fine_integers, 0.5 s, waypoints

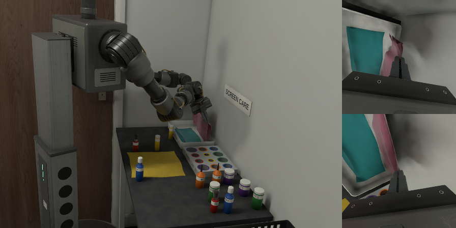R 682 -140 148, 43 -20 -88, 80 -36 47, 2. L 752 16 147, 43 -20 -88, 80 -37 47, 3. Base. Camera -574 -1323 797, 60 72 -34, 78 -62 7
68247,-13982,14838,22736,14680,3626,210,75233,1583,14708,22767,14617,3606,282,0,0,0

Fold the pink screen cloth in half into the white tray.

67299,-13372,13168,23201,13824,3423,0,75271,1751,13009,23209,13830,3400,76,-1,0,-1
